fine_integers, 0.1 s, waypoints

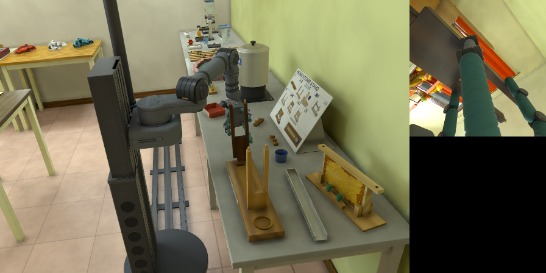R 408 -39 192, -3 -100 0, 100 -3 4, 100. Base. Camera 169 -1244 865, 6 87 -49, 99 -10 -7
40798,-3882,19206,12514,11631,-11989,10009,0,0,0

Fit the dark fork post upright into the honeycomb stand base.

40965,-4049,18366,12069,12040,-12012,9182,-42,0,-3
